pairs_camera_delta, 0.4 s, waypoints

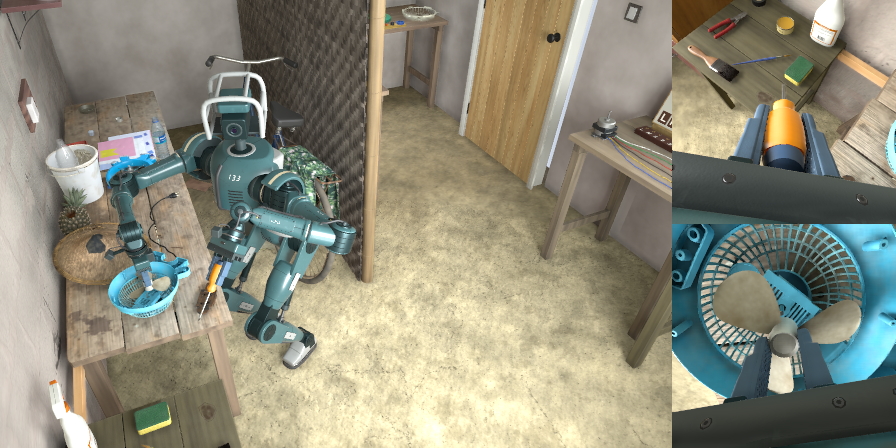R -643 189 1745, 1 79 61, -49 -53 69, 27. L -350 159 1488, -36 93 -5, -78 -27 56, 30. Base. Camera 1349, -1 -79 -62

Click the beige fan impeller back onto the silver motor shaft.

R: position x=-3 y=+9 z=+3 rotation rx=-2.3 ry=-2.4 rz=+3.1 grip=-27 | L: position x=+0 y=+0 z=+0 grip=-30 | base forward=+0 left=+0 turn_left=+0.0
